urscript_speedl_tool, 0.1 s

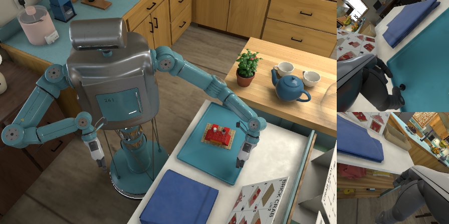R -367 1147 639, 0 100 0, 35 0 -94, 54, tips 15 0 124, 16 95 125, 6 43 74. L 285 1273 684, -2 100 -2, 46 3 89, 15, tips 17 -26 106, 17 -69 108, 7 -43 74. Base. Camera 2130, -4 78 62, 100 6 0

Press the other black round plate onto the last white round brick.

speedl(in_tool([0.000, 0.000, 0.000, 0.00, 0.00, 0.00]), a=5) # right
rq_move(109) # right
set_thumb([0.000, 0.000, 0.000]) # right
set_index([0.000, 0.000, 0.000]) # right
set_middle([0.000, 0.000, 0.000]) # right
speedl(in_tool([0.000, 0.000, 0.000, 0.00, 0.00, 0.00]), a=5) # left
rq_move(215) # left
set_thumb([0.000, 0.000, 0.000]) # left
set_index([0.000, 0.000, 0.000]) # left
set_middle([0.000, 0.000, 0.000]) # left
set_base([0.000, 0.000, 0.00])
